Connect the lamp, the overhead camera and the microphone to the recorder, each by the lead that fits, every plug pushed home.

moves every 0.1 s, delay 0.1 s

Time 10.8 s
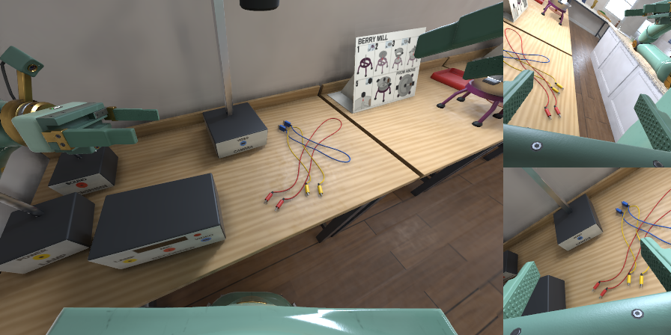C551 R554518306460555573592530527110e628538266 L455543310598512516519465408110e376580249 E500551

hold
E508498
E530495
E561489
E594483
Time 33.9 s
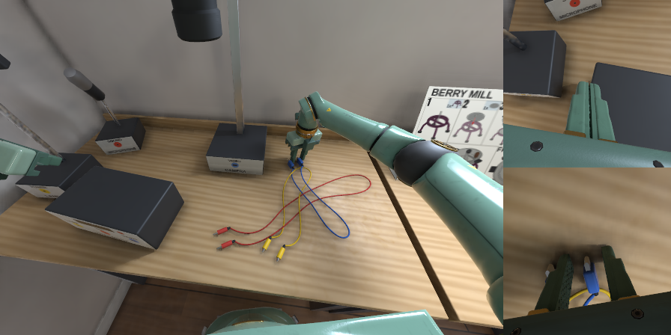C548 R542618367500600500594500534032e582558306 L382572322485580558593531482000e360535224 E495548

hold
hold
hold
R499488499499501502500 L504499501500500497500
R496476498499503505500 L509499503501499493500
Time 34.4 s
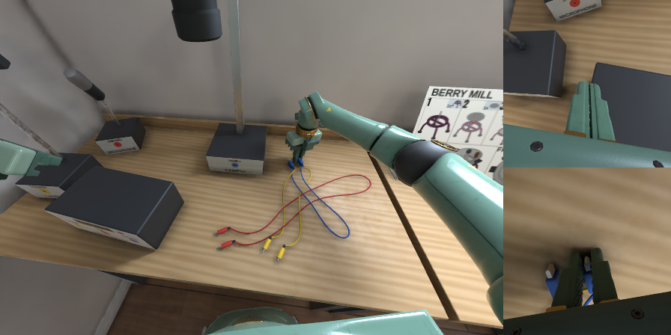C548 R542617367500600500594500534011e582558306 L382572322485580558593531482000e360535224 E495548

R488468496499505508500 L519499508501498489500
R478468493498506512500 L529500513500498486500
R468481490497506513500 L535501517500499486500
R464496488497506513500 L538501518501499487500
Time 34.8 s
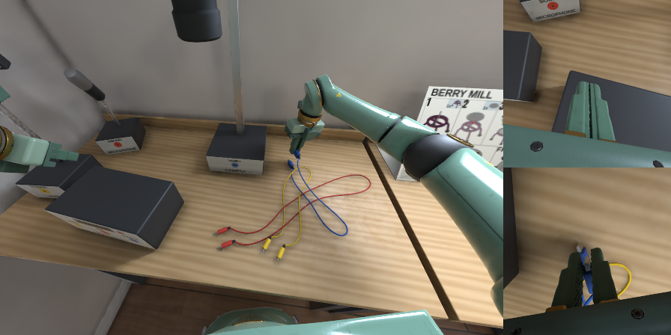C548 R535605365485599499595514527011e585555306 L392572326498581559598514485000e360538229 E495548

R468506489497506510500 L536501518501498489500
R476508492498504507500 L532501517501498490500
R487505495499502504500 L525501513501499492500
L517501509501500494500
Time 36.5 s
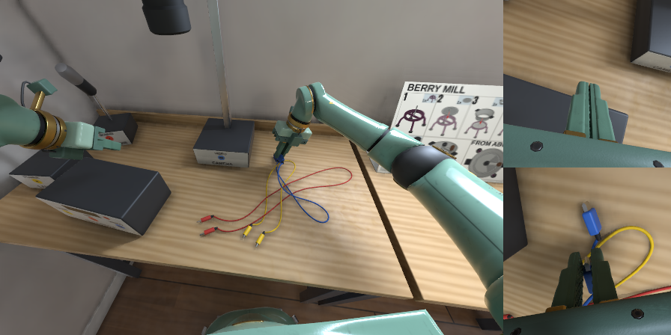C548 R522607360472596496594528519011e580561306 L410573336513579560599494487000e362548246 E495548

B467460500
B466458501
B465457501
B465457500
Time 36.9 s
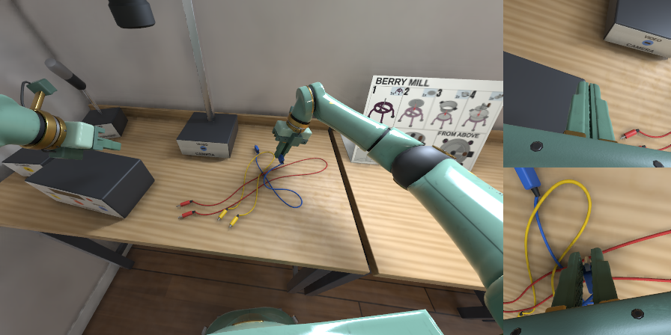C548 R522607360472596496594528519011e580561307 L410573336513579560599494487000e361548247 E495548

B466458500
B467460500
B469463500
B472466501
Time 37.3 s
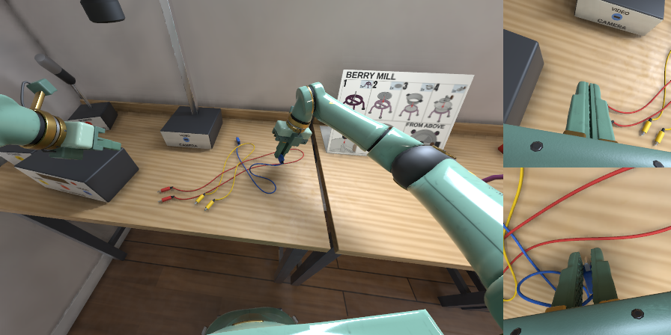C548 R522607360472596496594528519011e580561307 L410573336512579560599494487000e361548247 E495548

B476470501
B480475500
B484481500
B489487500
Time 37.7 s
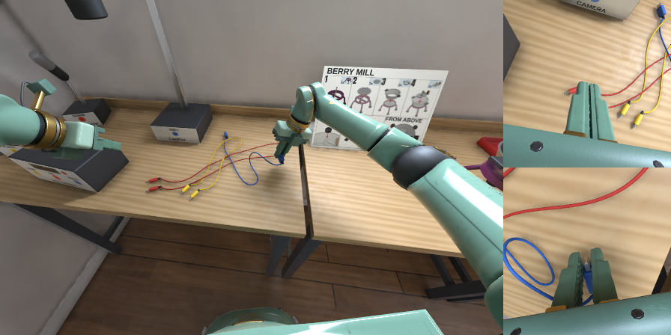C548 R522607360472596496594528519011e580561306 L410573336512579560599494487000e362548246 E495548

B494492500
hold
hold
hold
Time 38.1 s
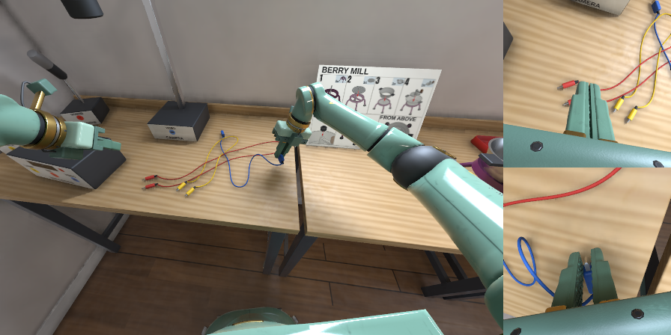C548 R522607360472596496594528519011e582561305 L410573336512579560599494487000e363548245 E495548

hold
hold
hold
hold
R488497501500501502500
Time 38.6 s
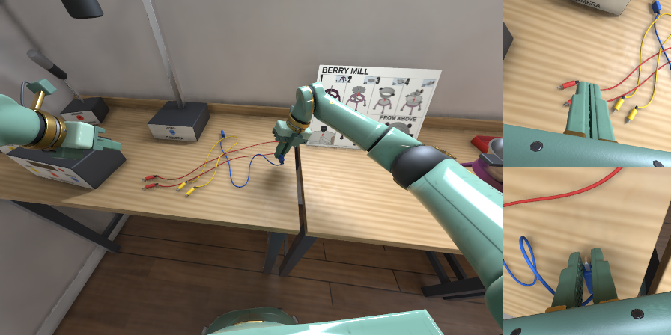C548 R522607360472596496594528519011e582561305 L410573336513579560599494487000e363548245 E495548

R475495503499503504500
R462493504498504506500
R453491504498505509500 L501500500500500499500
R449489503498506510500 L511499503500499496500
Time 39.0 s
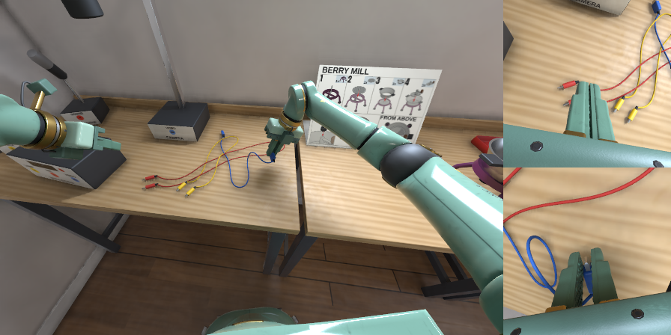C548 R512605362467594496593534515011e575561307 L410573336512579560599494487000e363548245 E495548

R449489501498506510500 L522498506501499492540
R449488501498507511500 L534497511502498488540
R449487499498507512500 L541498515502498485534
R449486498498508512500 L544498517502498484500
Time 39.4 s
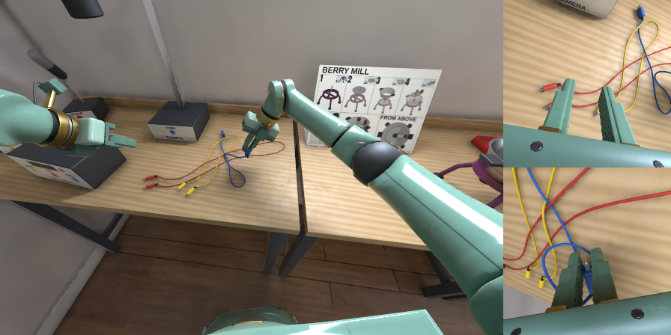C548 R489601363452588496588548505011e561561309 L419573339520576561598483489040e366551250 E495548

R450486497497509513500e472509495 L543499518502497484500
R454486496497509514500e476513493 L540502517502497484500
R461487496497509515500e483515492 L537506517502498484500
R470488497497509515500 L532510514502498485500
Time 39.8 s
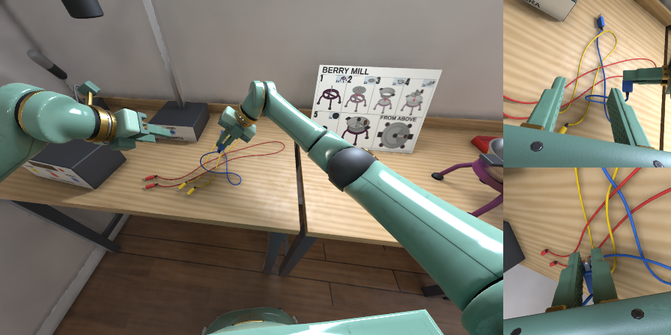C548 R468595361436577499577563492011e549564307 L438573347535568564591460493046e373560261 E495548

R479491497497508513500 L526512511502498487500
R488494498498507511500 L519511508502498489500
R495497499499505508500 L512509505502498492500
R499499500499503505500 L506506502
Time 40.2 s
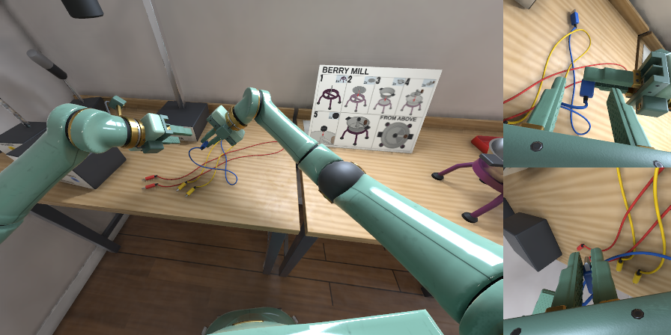C548 R457590360423563504562576480011e546571304 L449578352546559567582443494046e380571264 E495548

hold
R500499499
hold
hold
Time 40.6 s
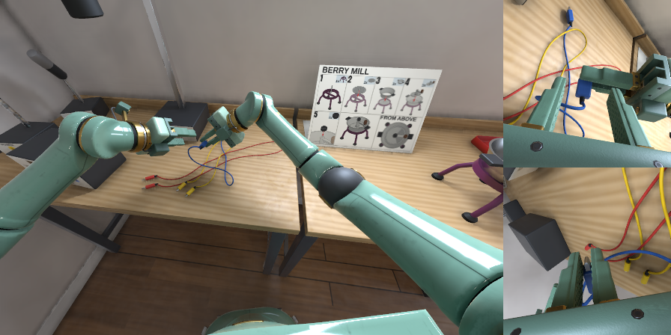C548 R457590360420560506557579478011e546573303 L451580353547557568580440495046e381573264 E495548

hold
hold
hold
L509509503
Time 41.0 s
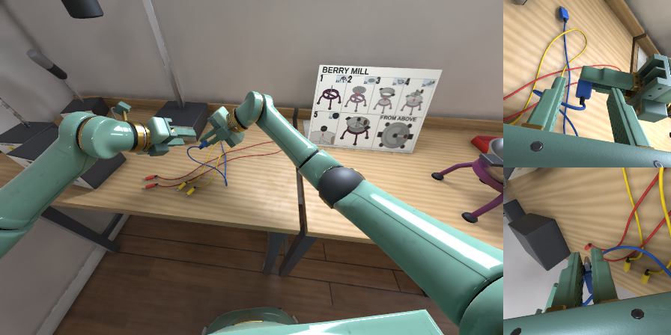C548 R457590360420560506558579478011e546573303 L451580353547557568580440495046e381573264 E495548

L517519506500501500500
L517521507
L513517506
L508511503
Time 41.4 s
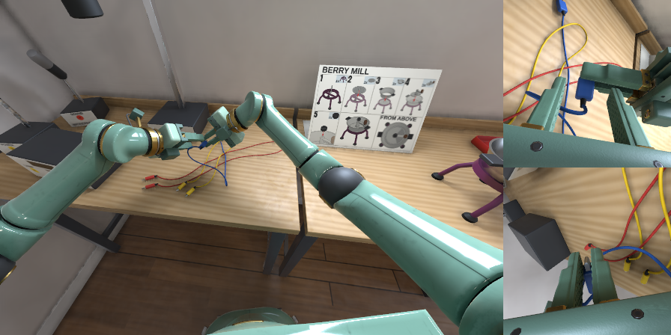C548 R457590360420560506558579478011e546573303 L456586355548557567580440494046e385577266 E495548

L505505501
hold
hold
hold
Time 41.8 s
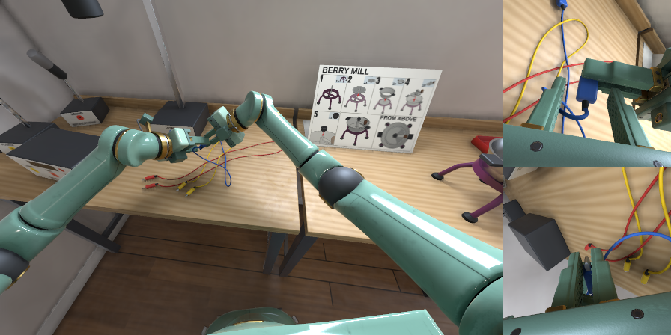C548 R457590360420560506558579478011e546573303 L459589356548557567580440494046e387579267 E495548

L500499499500500500460
L500499500500500500460
L500499500500500500460
hold
hold
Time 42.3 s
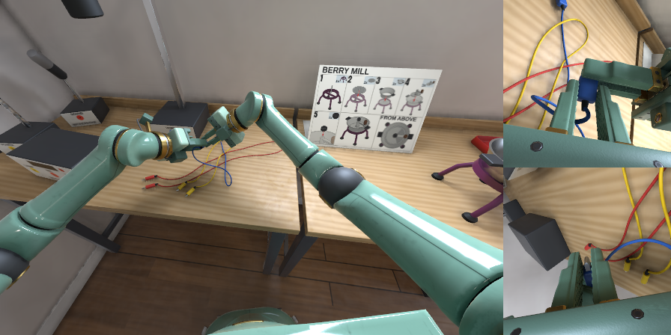C548 R457590360420560506558579478011e546573303 L459589356548557567580440494020e387579267 E495548

hold
hold
R500500499500500500518
hold
hold
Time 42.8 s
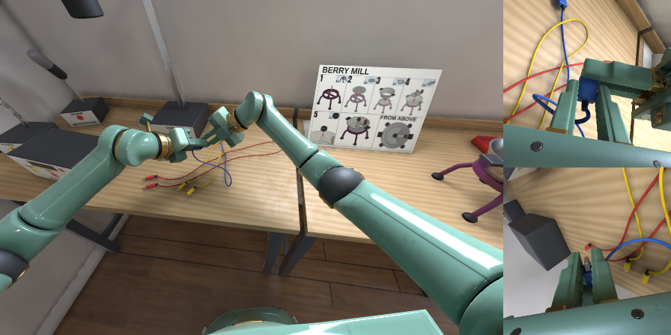C548 R457590360420560506558579478020e546573303 L459589356548557567580440494020e387579267 E495548

hold
R501499500
R507494499
R514488499
R521483498
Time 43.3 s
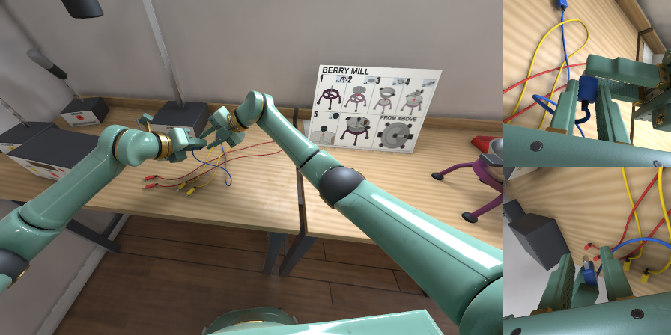C548 R458589360420560506558579478029e548573303 L459589356548557567580440494020e387579267 E495548

R527480497
R533481496503499498500 L503492500501500501500
R538484494506499494500 L506482501504501502500
R542489492507499493500e535500498 L510471503506503504500
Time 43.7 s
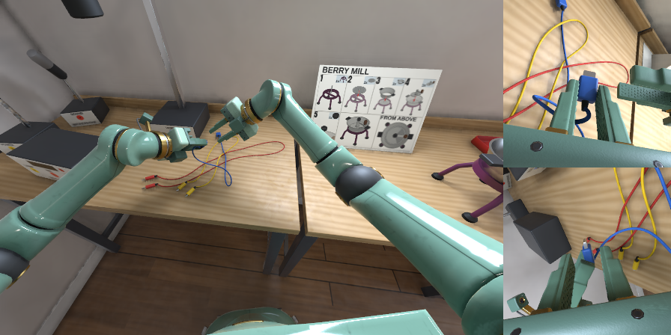C548 R470582359421561507559578480029e558573304 L459588356547557567580441494020e388578267 E495548

R546494490507498493500e538501495 L514462504508504505500
R548498489507498493500e541500492 L515458504508503506500
R549499489507499492500e541499490 L515457504509503506500
R548499489507499492500 L515458504509504505500
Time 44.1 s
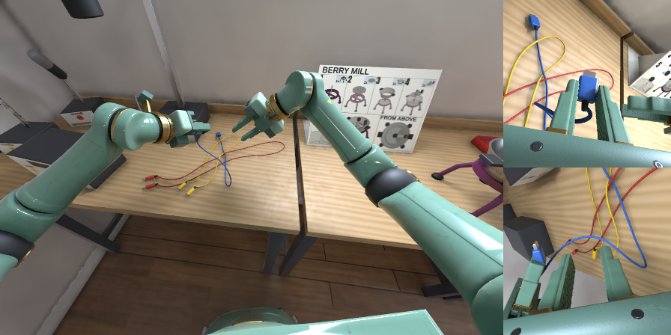C548 R489579356428568513567574489029e575573302 L464573358546553571584448484020e389572274 E495548

R548500489507499493500 L514458504508504505500
R548500489508499493500 L513457504508503505500
R548500489508500492500 L514457504508503505500
R547501490508501492500 L513458504508503504500
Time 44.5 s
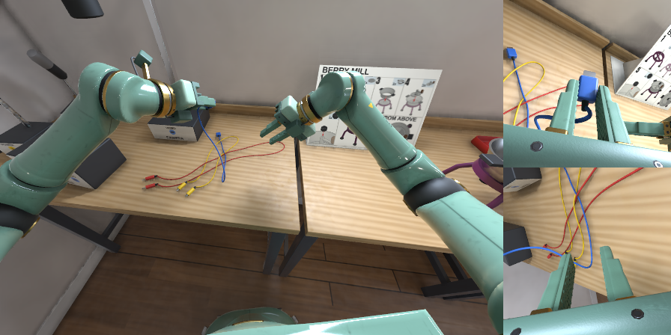C548 R510579351435573521575567498029e593572295 L471554360547547575586458473020e393563283 E495548

R544502490508500493500 L512458504507503504500
R537501492506500495500 L512457504507503504500
R529502493504500496500 L512456503507503504500
R516501496502500498500 L512457503507503504500
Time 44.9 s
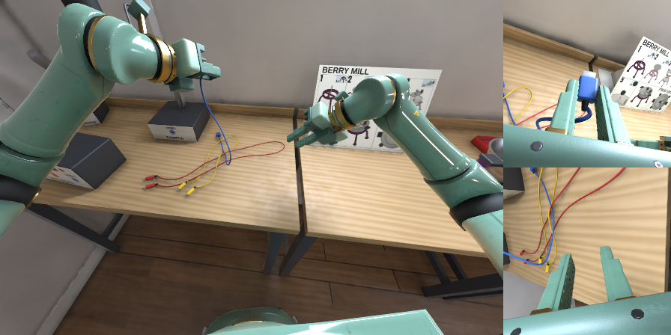C548 R529579347443576530581559504029e608569285 L476536363547542578587467465020e397552290 E495548

R505500499501500499500 L511457504507503504500
R501500500 L511457504506502504500
L511457503506502503500
L511456503506502503500
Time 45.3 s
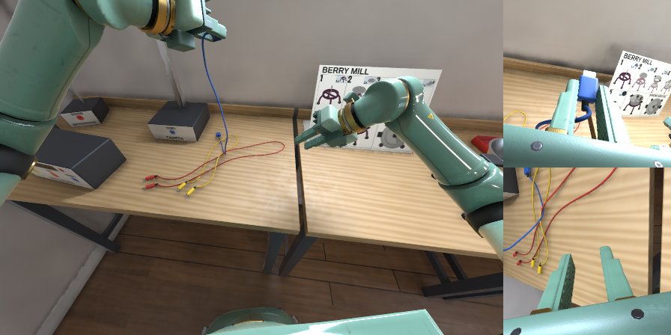C548 R533580346444577532582557505029e611569283 L482517365548538579588476458020e403539294 E495548

L510456503505502503500
L509456503505502503500
L510457502505502503500
L510457502505502502500
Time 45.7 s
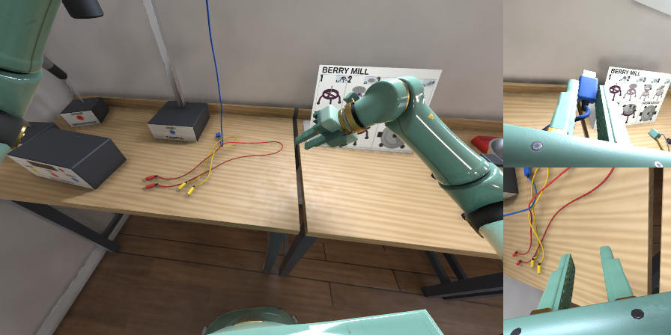C548 R534580346444577532582557505029e611569283 L486498367549534580587484454020e410526297 E495548

L509456503505501502500
L509456503505501502500
L509456502505502503500
L509455502505502503500
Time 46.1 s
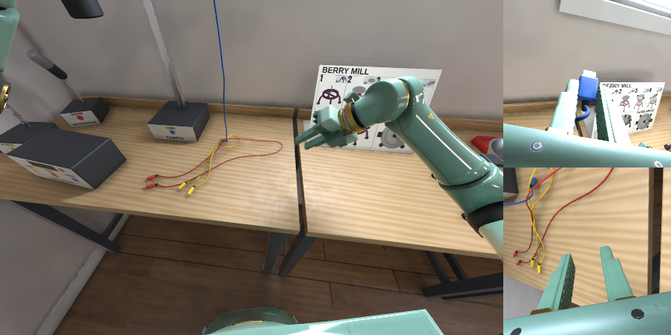C548 R534580346444577532582557505029e611569283 L490479368550531581586490450020e419512296 E495548

L509456503505501502500
L508459503505501501500
L507462502504501501500
L505470501503501501500
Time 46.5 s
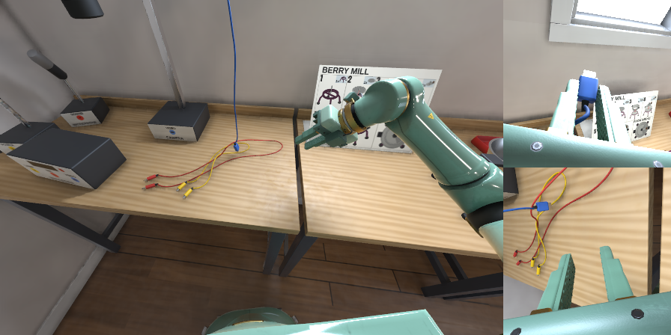C548 R533580346444577532582557505029e611569283 L494461370551527581585497447020e430499292 E495548

L504478500503500501500
L502487501
hold
L499499500500500500500
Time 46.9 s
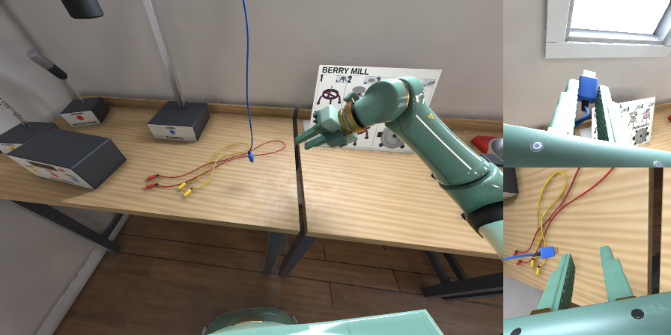C548 R533580346444577532582557505029e611569283 L496451371552526582585500447020e438491288 E495548

L499500499
hold
hold
R500499499
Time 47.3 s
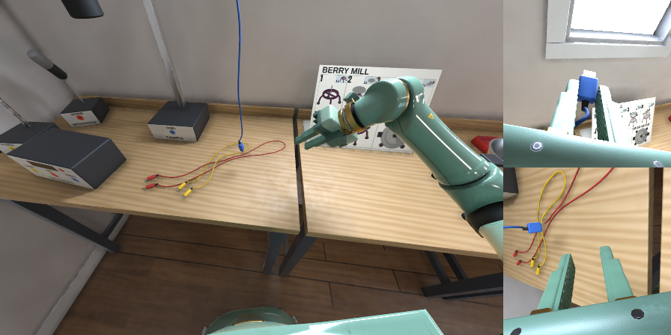C548 R534580346444577532582557505029e611569283 L496451371552526582585500447020e438491288 E495548

hold
R500499499
hold
hold
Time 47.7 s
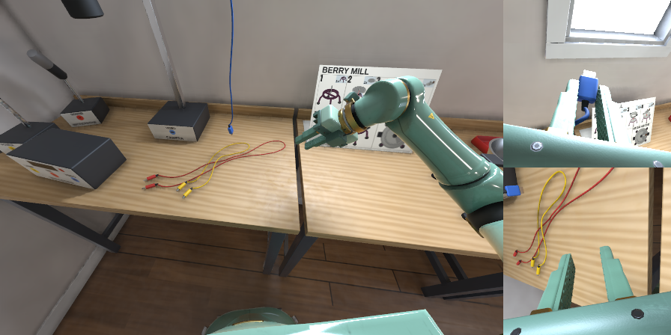C548 R534580346444577532582557505029e611569283 L496451371552526582585500447020e438491288 E495548

hold
hold
hold
hold
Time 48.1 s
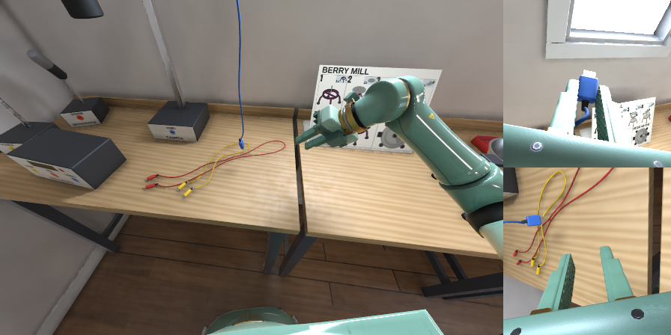C548 R534580346444577532582557505029e611569283 L496451371552526582585500447020e438491288 E495548

hold
hold
hold
hold
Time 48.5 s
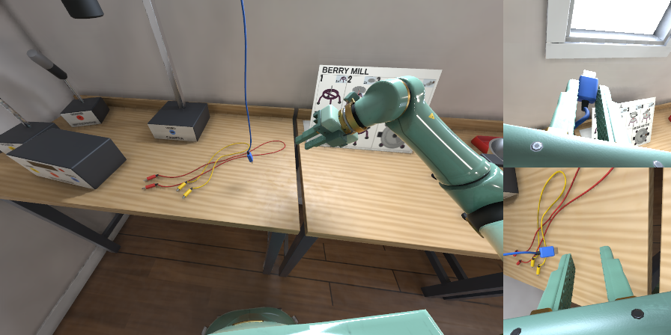C548 R534580346444577532582557505029e611569283 L496451371552526582585500447020e438491288 E495548

hold
hold
hold
hold
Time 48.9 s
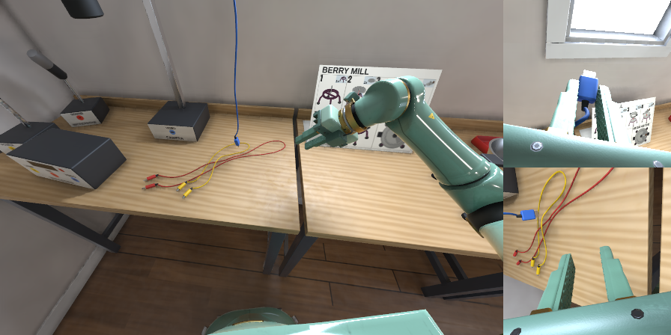C548 R534580346444577532582557505029e611569283 L496451371552526582585500447020e438491288 E495548

hold
hold
hold
hold
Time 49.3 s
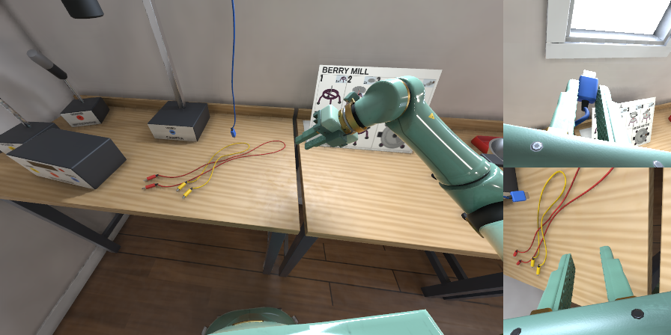C548 R534580346444577532582557505029e611569283 L496451371552526582585500447020e438491288 E495548

hold
hold
hold
hold
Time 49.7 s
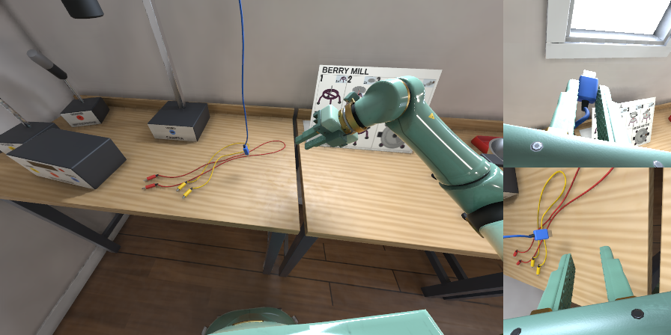C548 R534580346444577532582557505029e611569283 L496451371552526582585500447020e438491288 E495548

hold
hold
hold
hold
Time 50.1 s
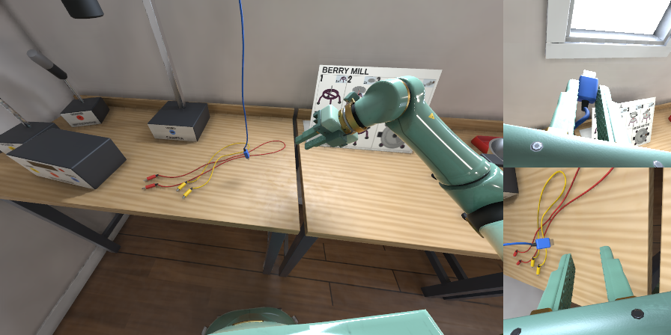C548 R534580346444577532582557505029e611569283 L496451371552526582585500447020e438491288 E495548

hold
hold
hold
hold
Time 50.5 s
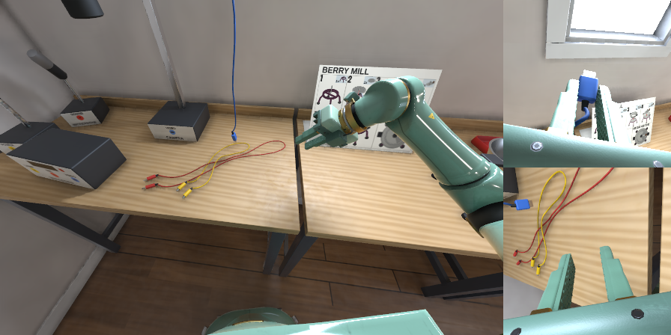C548 R534580346444577532582557505029e611569283 L496451371552526582585500447020e438491288 E495548

hold
hold
hold
hold
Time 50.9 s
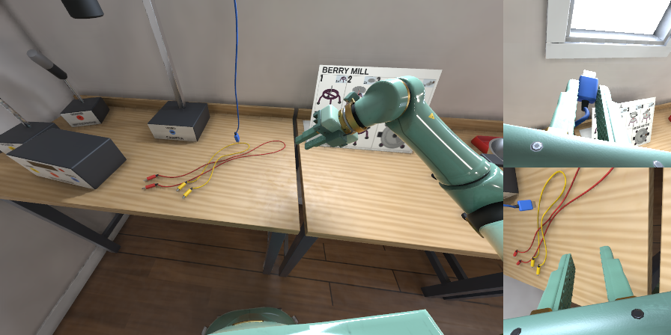C548 R534580346444577532582557505029e611569283 L496451371552526582585500447020e438491288 E495548

hold
hold
hold
hold
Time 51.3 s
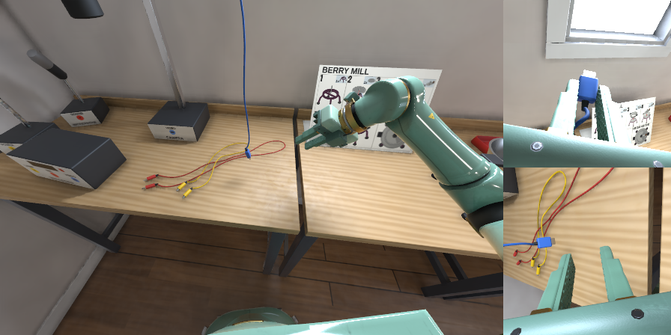C548 R534580346444577532582557505029e611569283 L496451371552526582585500447020e438491288 E495548

hold
hold
hold
hold
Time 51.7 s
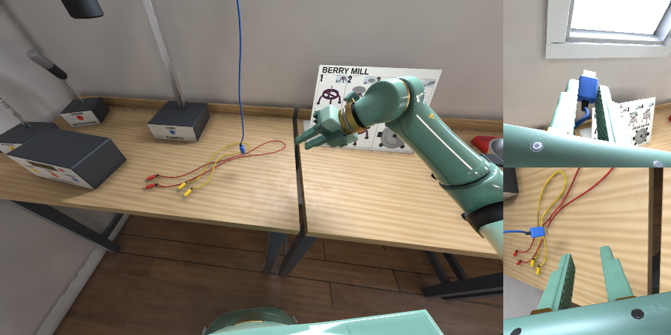C548 R534580346444577532582557505029e611569283 L496451371552526582585500447020e438491288 E495548

hold
hold
hold
hold
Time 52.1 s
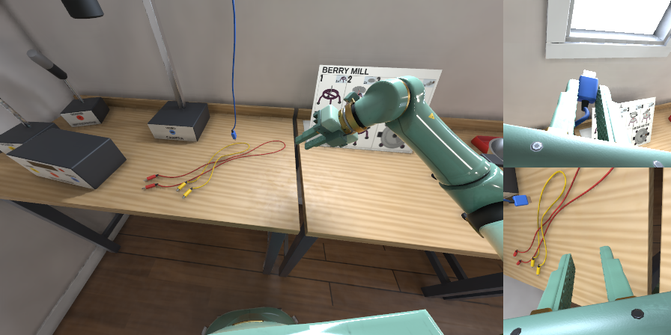C548 R534580346444577532582557505029e611569283 L496451371552526582585500447020e438491288 E495548

hold
hold
hold
L500500499
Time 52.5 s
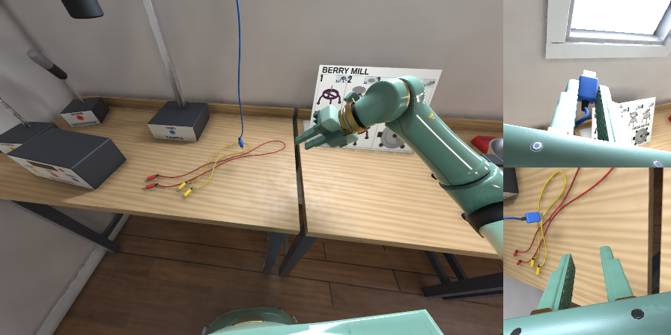C548 R534580346444577532582557505029e611569283 L496451371552526582585500447020e438491288 E495548

L502508496
L505519492499500501500
L507531488498501501500
L509538485498501501500e479528514
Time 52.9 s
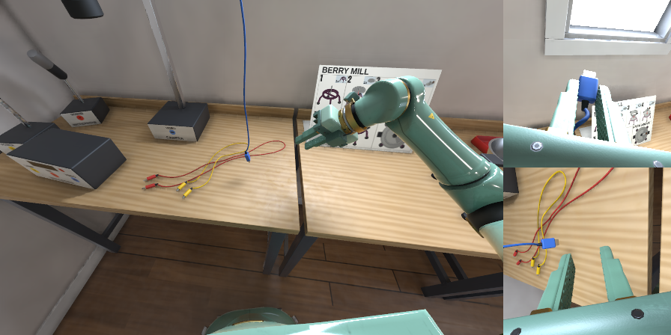C548 R534580346444577532582557505029e611569283 L497455369551526582585500447020e434494290 E495548

L509541482498501502500
L509541480497501502500
L506540477497500501500
L503539475497499501500
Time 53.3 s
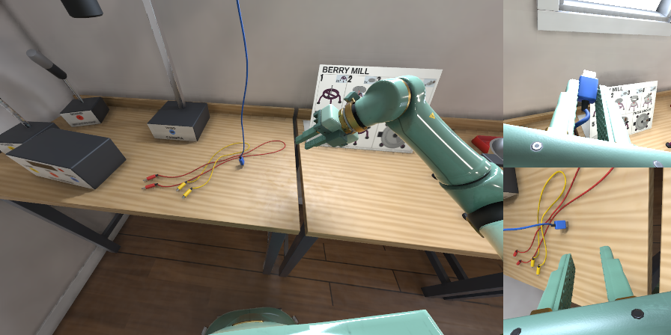C548 R534580346444577532582557505029e611569282 L501472362551529581584500446020e425506295 E495548

L501537474497499502500
L499536472497499502500
L495535471497498502500e478505495
L490535473496497503500e477502493
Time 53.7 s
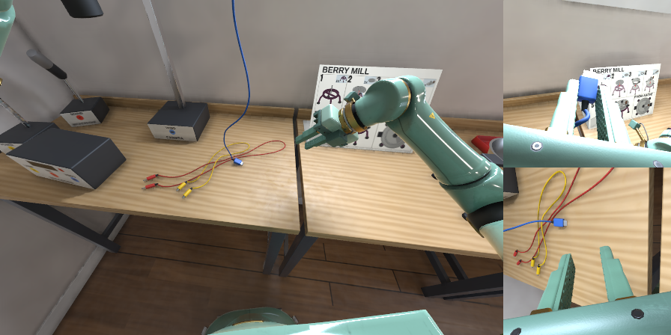C548 R534580346444577532582557505029e611569283 L502488350549532581585500448020e416513296 E495548

L485536477496497503500e477505493
L481538482496497502500e477511493
L477537489496497502500e476515493
L473535495496497502500e477520493
